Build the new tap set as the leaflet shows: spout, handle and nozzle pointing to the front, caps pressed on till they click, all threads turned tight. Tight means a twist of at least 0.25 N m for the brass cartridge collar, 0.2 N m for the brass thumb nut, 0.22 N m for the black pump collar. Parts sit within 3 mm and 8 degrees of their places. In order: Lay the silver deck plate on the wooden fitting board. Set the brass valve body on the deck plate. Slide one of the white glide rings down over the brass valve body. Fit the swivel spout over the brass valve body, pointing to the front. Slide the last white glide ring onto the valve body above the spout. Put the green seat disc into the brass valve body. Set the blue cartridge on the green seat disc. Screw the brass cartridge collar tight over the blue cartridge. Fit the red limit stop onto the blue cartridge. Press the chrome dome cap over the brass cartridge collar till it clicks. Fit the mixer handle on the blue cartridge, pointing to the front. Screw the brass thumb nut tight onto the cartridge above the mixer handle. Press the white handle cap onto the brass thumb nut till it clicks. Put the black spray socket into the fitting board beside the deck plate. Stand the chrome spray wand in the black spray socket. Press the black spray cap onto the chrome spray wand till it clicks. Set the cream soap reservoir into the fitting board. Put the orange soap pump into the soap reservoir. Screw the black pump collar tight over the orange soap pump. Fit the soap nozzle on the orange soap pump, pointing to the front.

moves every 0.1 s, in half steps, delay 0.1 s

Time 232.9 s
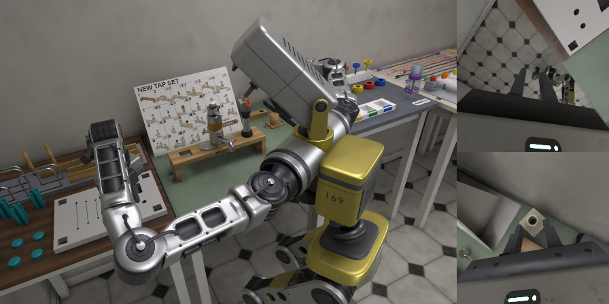C535 R507664608444579525541500591040e590618544 L424643399500600500551500586028e450617339

R483524507
R487518506
R491512505
R497508503
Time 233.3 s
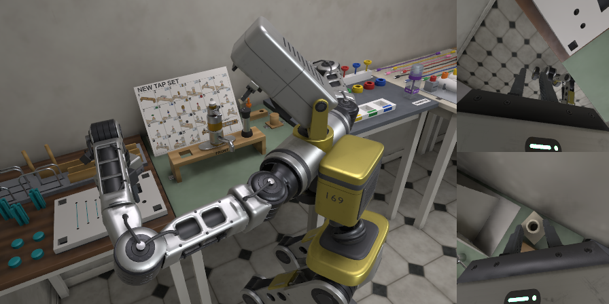C535 R504669609444579525541500591040e586620545 L424643400500600500551500586028e450617339

hold
hold
R500500500500500500479
hold
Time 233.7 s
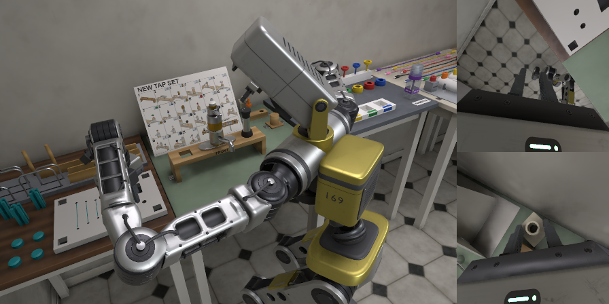C535 R503670610444579525541500591040e585620545 L424643400500600500551500586028e450617339

hold
hold
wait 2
R501476498501494498500
R503450495500488494500
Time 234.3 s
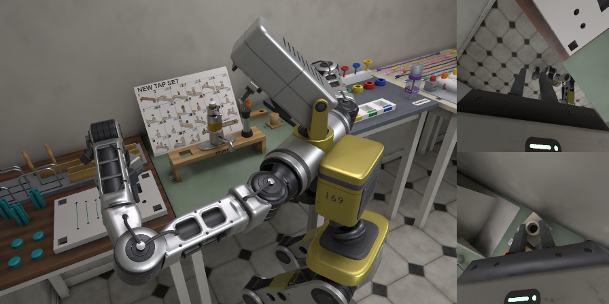C535 R503670610444579525540500591026e585620545 L424643400500600500551500586028e450617339

R503418489501480489500
R505400480502470485500
R505388472502466483500
R500388463500464484500
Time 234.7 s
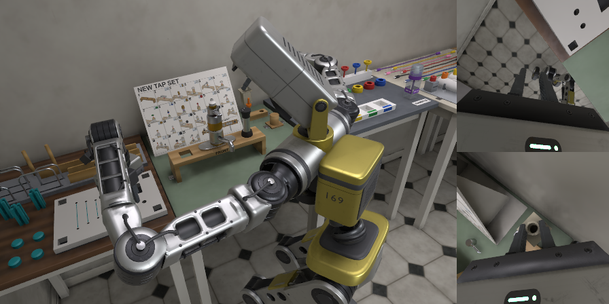C535 R504651607447583516523496597026e582614544 L424643400500600500551500586028e450617339

R491392451500462485500
R479400439499462488500
R468414426499462490500
R456430414499460490500e453454480
